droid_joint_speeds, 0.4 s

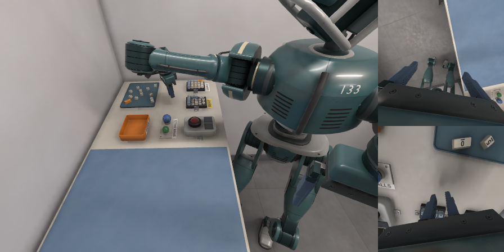R joints 112 48 91 111 75 67 -119, -39 -576 57, -8 10 -99, -59 -80 -3, 22. L joints 119 26 -92 96 -63 98 -108, 411 69 276, 0 0 -100, 0 -100 0, 110. Torso joints 372. Base. Camera 633 -68 586, -63 -39 -67, -50 87 -3

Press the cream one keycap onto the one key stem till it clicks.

[-0.08, 0.29, 0.09, -1.13, -0.21, 0.14, 0.01, 0.80, 0.00, 0.00, 0.00, -0.01, 0.00, 0.00, 0.00, 0.00, -0.002, 0.000, 0.000, 0.000]
